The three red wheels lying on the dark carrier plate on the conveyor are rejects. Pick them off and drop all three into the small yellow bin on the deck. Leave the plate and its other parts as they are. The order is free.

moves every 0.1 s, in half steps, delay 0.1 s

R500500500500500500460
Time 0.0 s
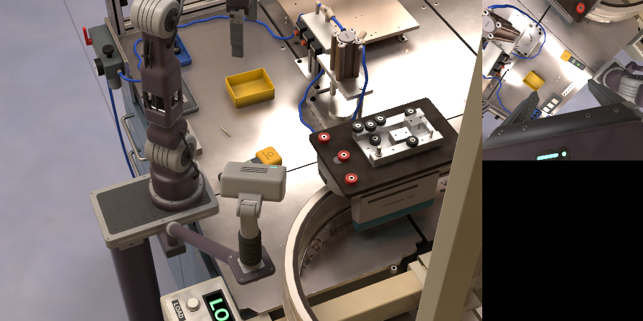C547 R489772592497600504477503403110e451718543

R508504493499498498460
R521508481499494496460
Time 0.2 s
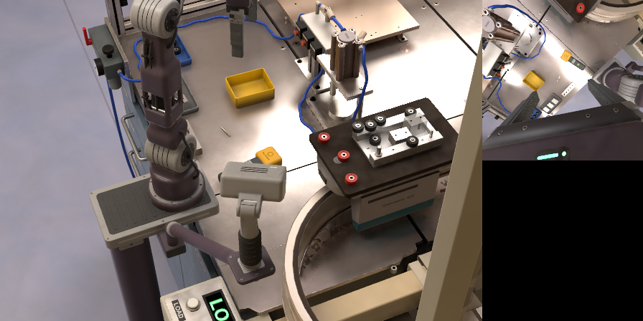C547 R489772592497600504477503403110e451718543

R541516464499490492500
R557524448498484488460
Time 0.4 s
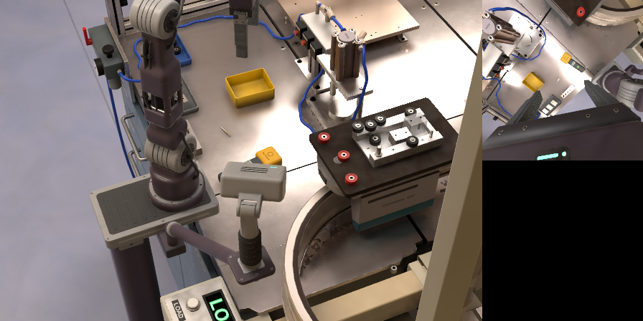C547 R491773590499600503479503402084e451718542

R573532434499480484469
R583538427498478482500
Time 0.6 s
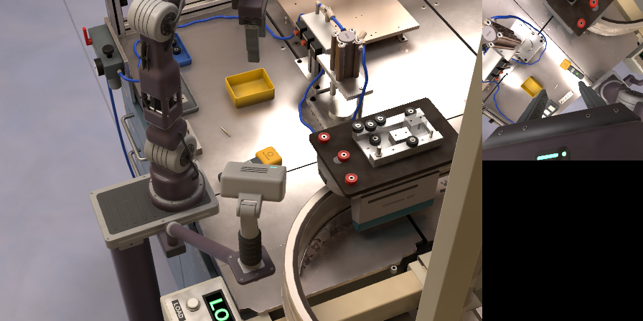C547 R497775585502600503485503401070e451718541

R590544420498476482500
R592548420496476480500
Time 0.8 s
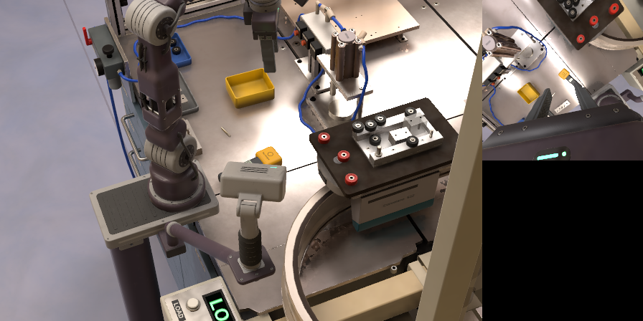C547 R505779578508600504492504400043e450718539

R590552422496476480500
R587556425496476480500
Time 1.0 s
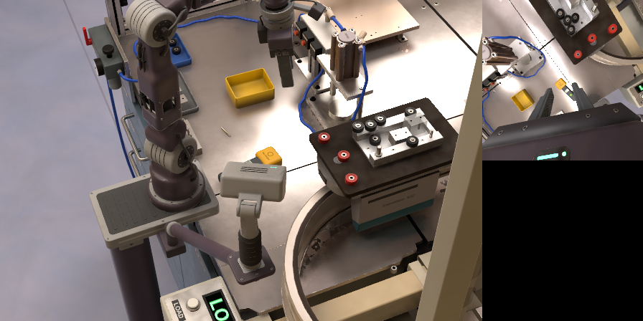C547 R514784570513599504501504400043e450718538

R580562434498478480500
R571566446498478480500
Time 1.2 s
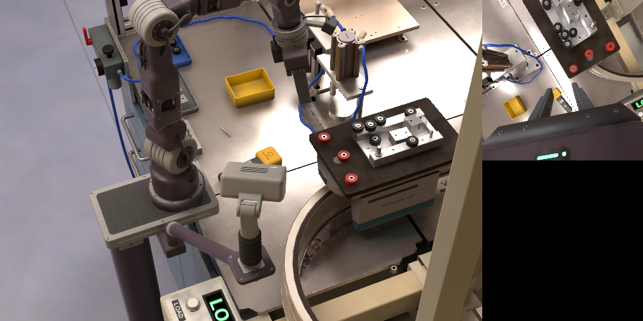C547 R522789563518598504509503400043e451718539

R553562462497482484500
R534552476496488489500
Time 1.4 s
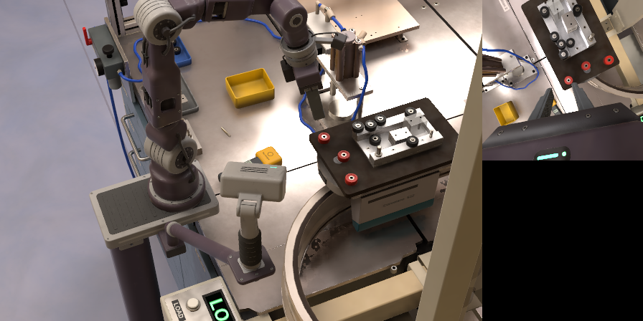C547 R527794560522597505514502401043e453718540

R518534490
R508516498
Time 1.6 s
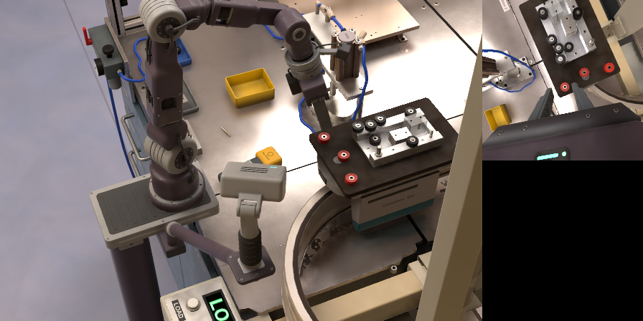C547 R531801557526596505520500402043e455718541

R502504499499500498500
hold
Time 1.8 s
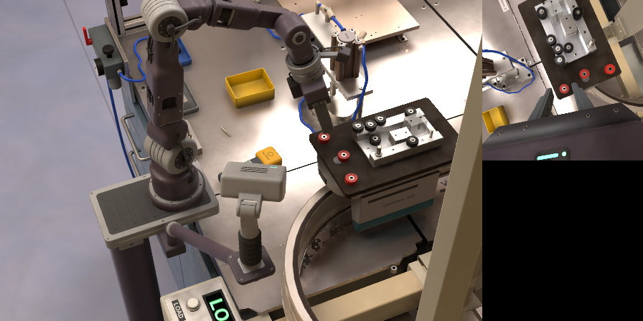C547 R531802557526596505520500402043e455718542

R500500500
R500504500
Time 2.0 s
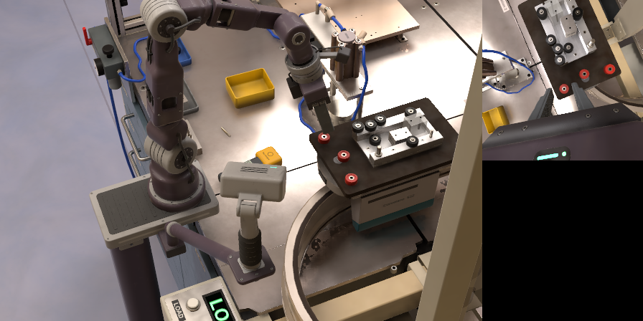C547 R531802557527596505520500402043e455718542

R500518500
R499532498
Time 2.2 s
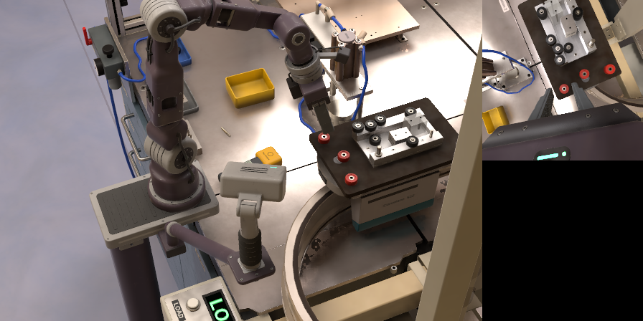C547 R531802557527596505520500402043e455718542

R501546497
R503548497
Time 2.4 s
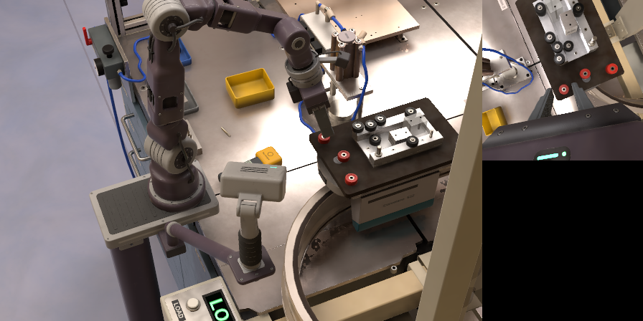C547 R531806556527596505520500402043e456718543

R504542499502502499500
R502530499
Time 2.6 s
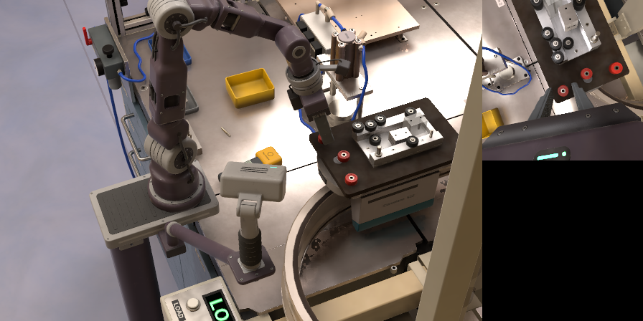C547 R532811556527596505520500402043e458719544

hold
hold
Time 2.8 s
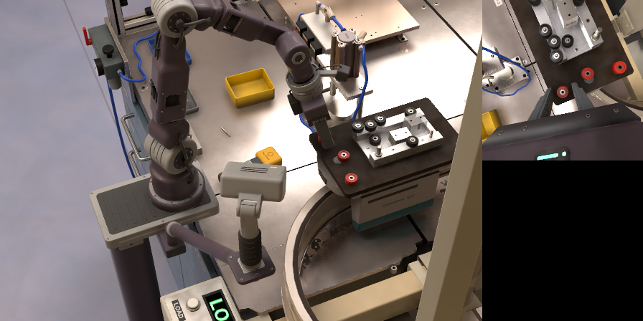C547 R532813556527596506519501402043e459719546

hold
R501500502500500500460
R500500500500500500460
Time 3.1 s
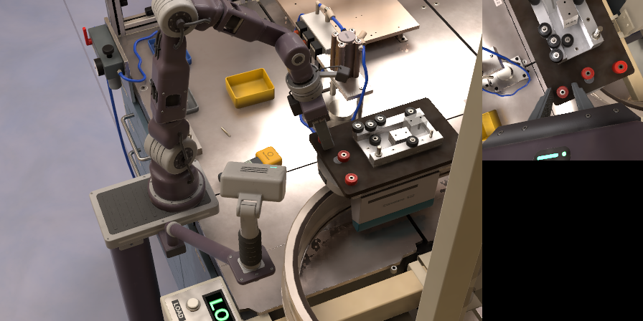C547 R532814556527596506519501402043e460719546

R500500500500500500460
hold
R500500500500500500460
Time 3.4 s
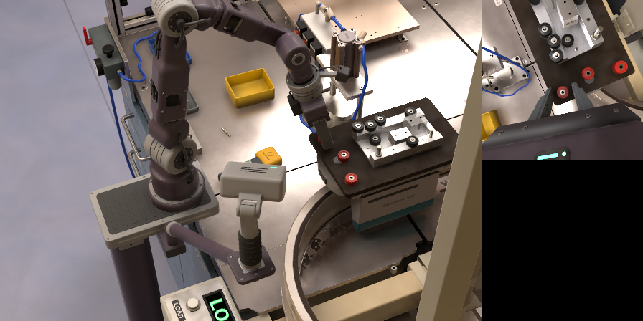C547 R532814556527596506519501402041e460719546

R500500500500500500476
R500496500
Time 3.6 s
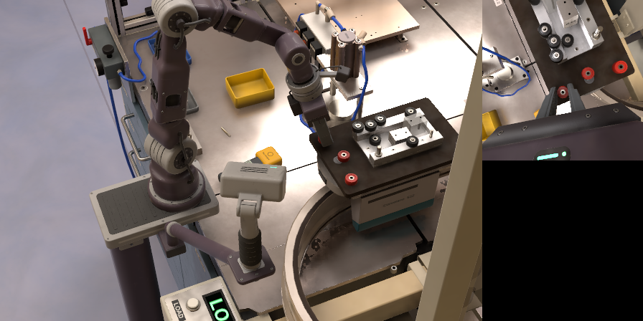C547 R532814556527596506519501402024e460719546

R498482501
R494466506
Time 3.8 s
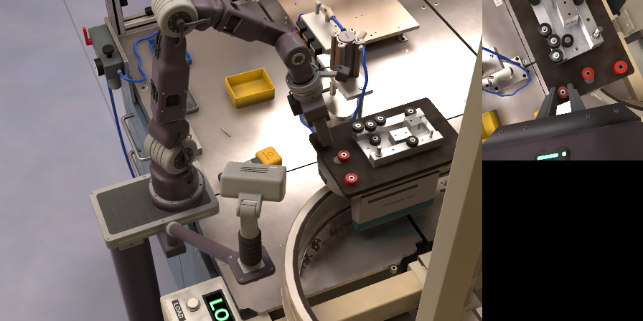C547 R532813556527596506519501402024e460719546

R482450523499498498500
R472446545499496498500
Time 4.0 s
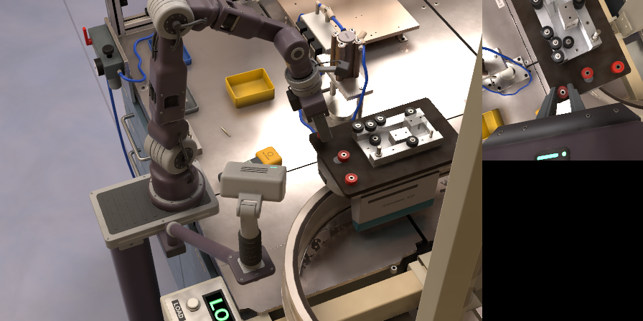C547 R531810557527596506519501402024e458719544

R463464573499494498500
R456490596502494499500
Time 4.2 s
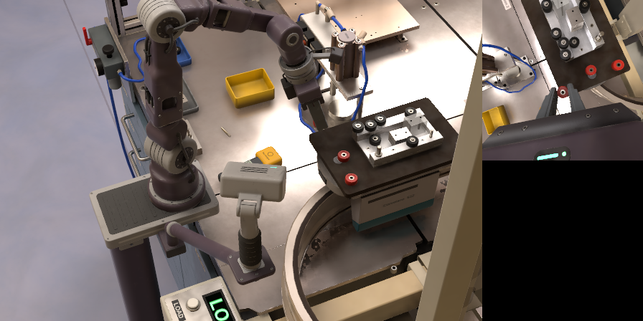C547 R528804562528596506520500402024e454718541

R453516608502494499500
R452528610502494499500
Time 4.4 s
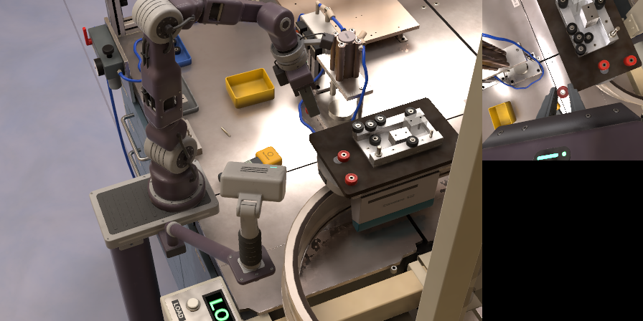C547 R524804571529596506522499402024e452718540

R454538610502492499500
R453540608502492499500
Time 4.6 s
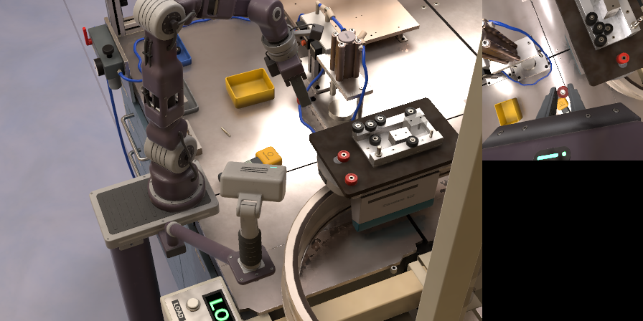C547 R520806581529595506524499403024e453718543

R455544607504492499500
R452546606504492499500
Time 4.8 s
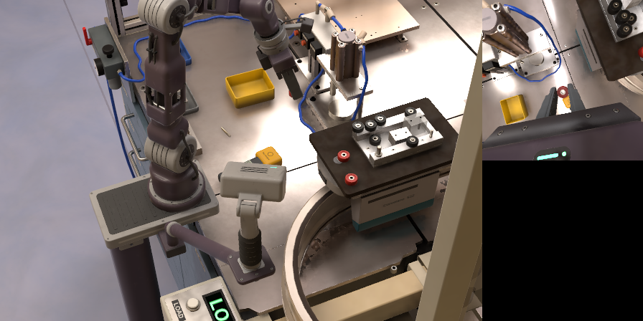C547 R516810591530595507526499403024e455718547

R452548606
R454548605502494499500
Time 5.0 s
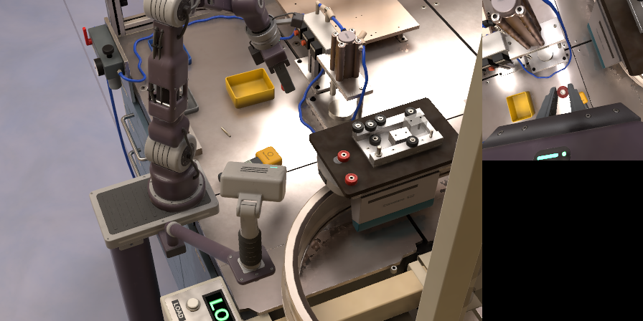C547 R511815601530595508528499404024e456719552

R454550605502492499500e504522585
R455552603502492499500e501526586
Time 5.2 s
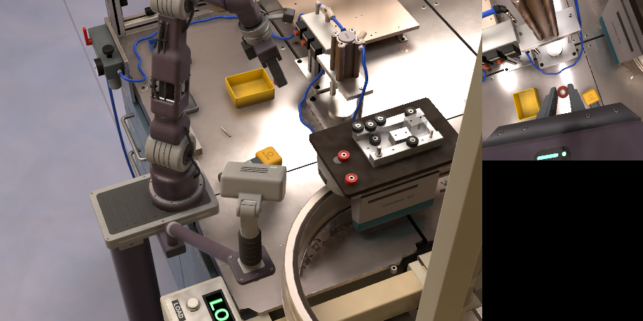C547 R507819611531595508529499404024e458721559

R455554603502492499500e502530585
R458556604504492499500e512536582
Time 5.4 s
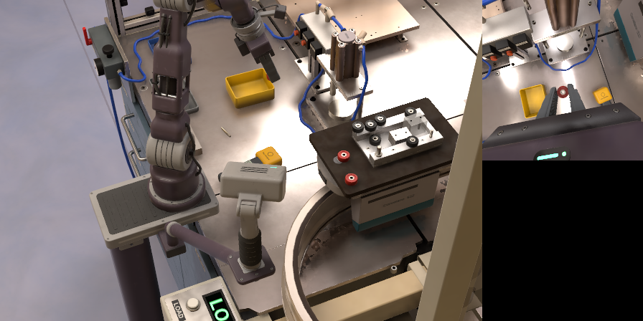C547 R503824621531595509532499405024e458723568

R459562601504492499500e514542582
R463566594504494499500e516546581
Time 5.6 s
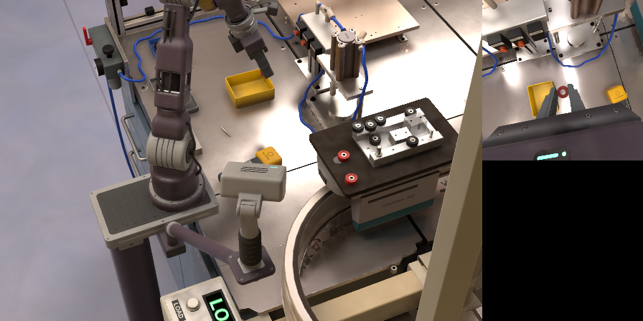C547 R499829630531594510534499406024e459726576

R471570581502494499500e510550577
R477570566e510548568
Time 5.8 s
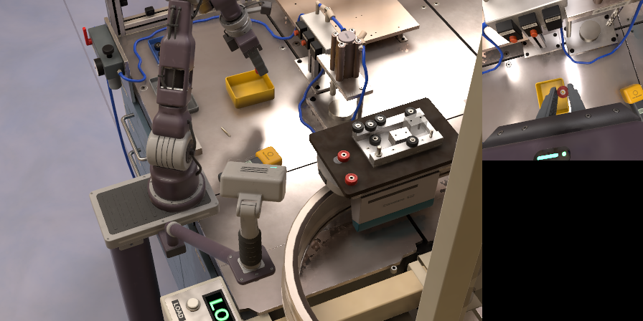C547 R496835639532594511535499406024e460731583

R489560544502496499500e510540549
R495548525e509528533
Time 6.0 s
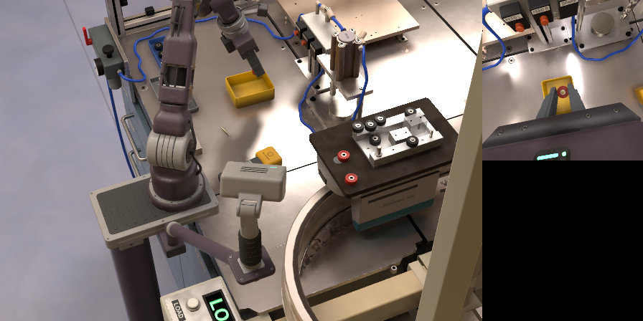C547 R494842645532594511536499407024e461735590

R499528511
hold
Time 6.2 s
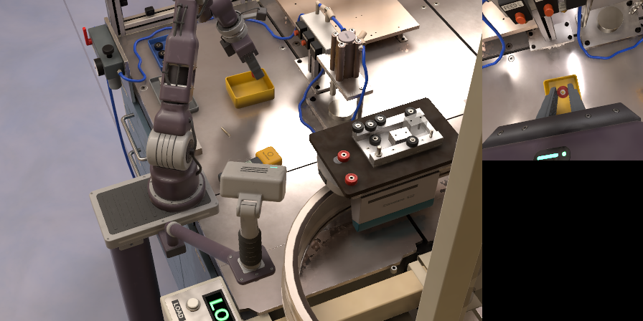C547 R494846647532594512537499407024e462739594

R500502500
hold
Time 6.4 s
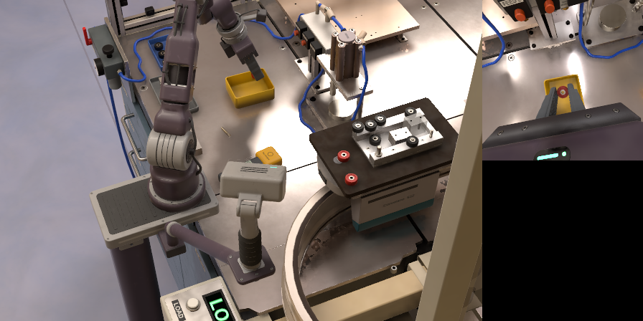C547 R494846647532594512537500407024e462739595

hold
R502508499
R504520501
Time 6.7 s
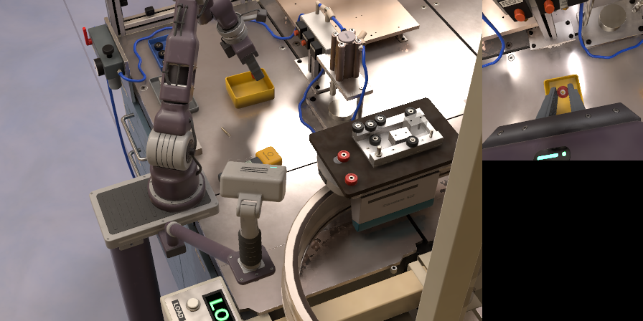C547 R494846647532594512537500407024e462739595

R507534502
R509544503e511524522
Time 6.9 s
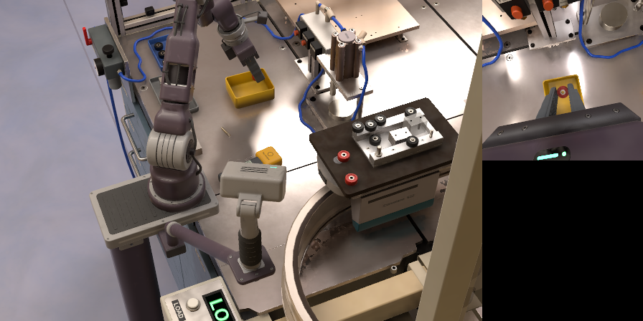C547 R495849647532594512537499407024e462740596

R508544504e514524523
R507536502501500502500
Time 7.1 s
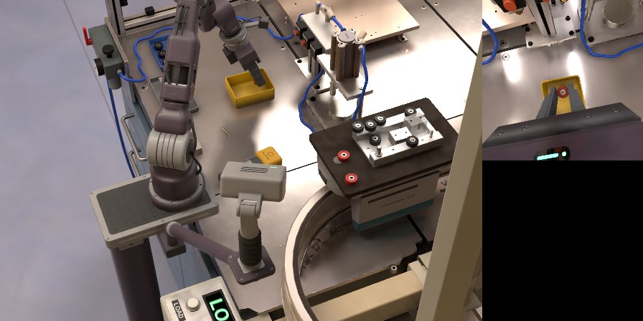C547 R496853647532594512537499407024e463742598

R503524501
hold
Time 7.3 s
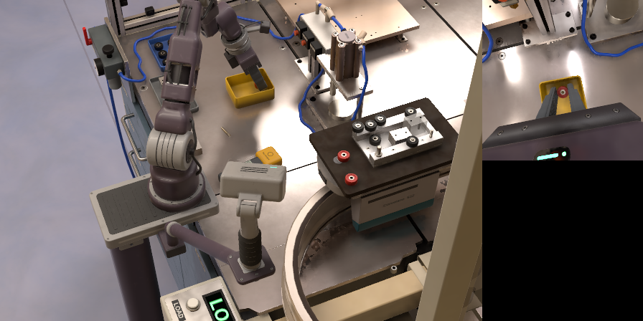C547 R496856647531594512537499407024e464744600

hold
hold
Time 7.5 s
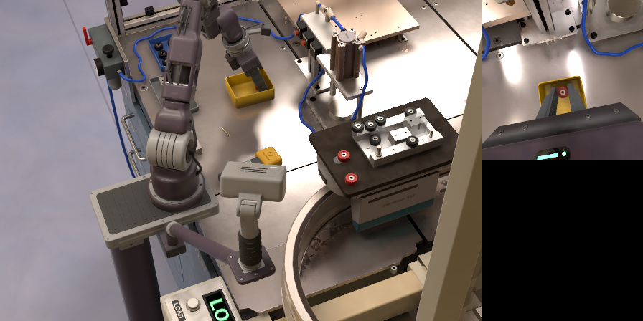C547 R496857647531594512537500407024e464745600

R501500502500500500519
hold
R500500500
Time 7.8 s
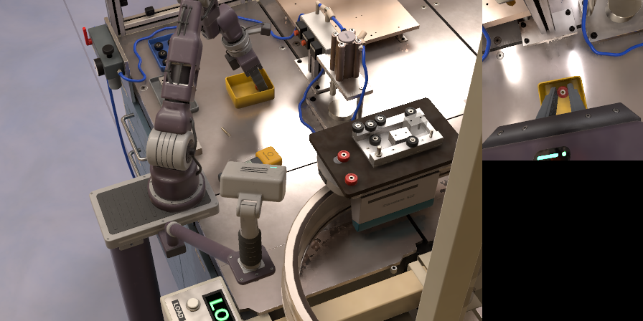C547 R496857648531594512537500407024e464745600

hold
hold
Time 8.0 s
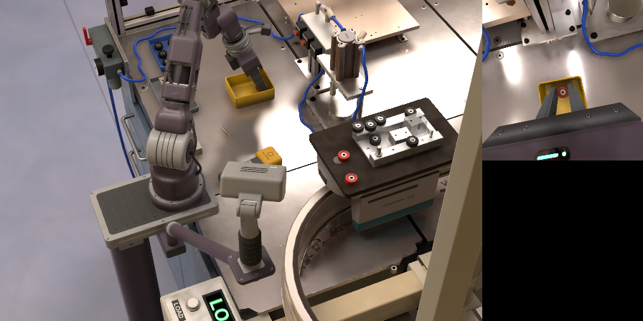C547 R496857647531594512537500407032e464745601

hold
R498496501
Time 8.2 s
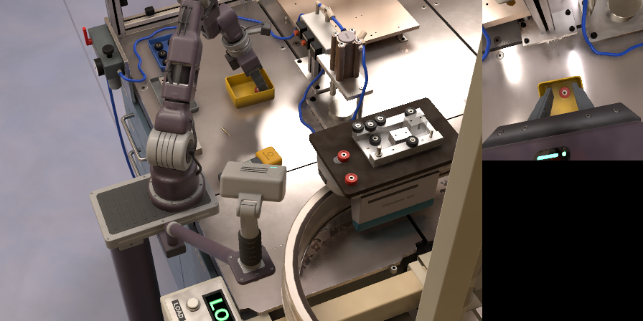C547 R496857647531594512537500407043e464745600

R496480499
R494458496
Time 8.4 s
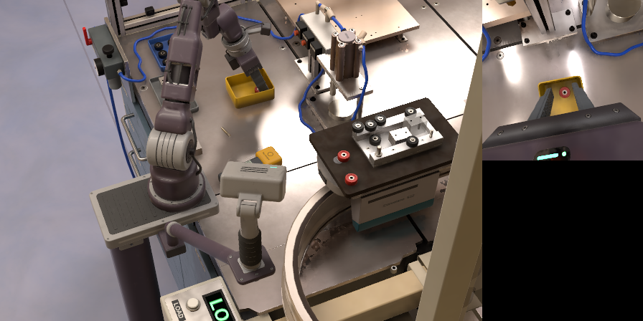C547 R496857647531594512537500407043e464745600

R497434484500502500500
R502416468500504500500
